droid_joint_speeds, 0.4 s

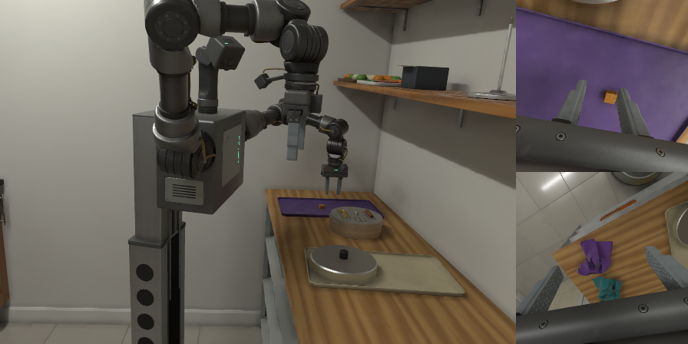R joints -5 146 26 108 -80 57 130, 377 -399 465, 0 0 -100, 0 100 0, 110. L joints 115 69 -128 90 -75 8 -146, 449 581 100, 0 0 -100, -97 -26 0, 40. Torso joints 748. Base. Camera 468 -1245 624, -19 95 -24, 98 21 5

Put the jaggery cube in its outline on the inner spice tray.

[0.00, 0.00, 0.00, 0.00, 0.00, 0.00, 0.00, 0.00, -0.17, 0.21, -0.06, -0.08, 0.19, -0.10, -0.26, 0.63, 0.000, 0.000, 0.000, 0.000]
